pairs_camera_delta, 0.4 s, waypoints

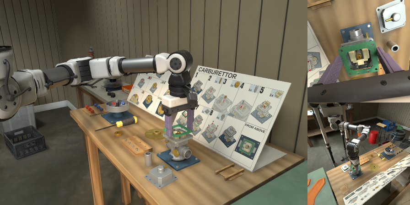R 86 88 819, 3 94 33, -85 20 -50, 75. Base. Camera 462, -3 -95 -32

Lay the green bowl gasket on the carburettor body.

position x=+0 y=+13 z=+5 grip=-3
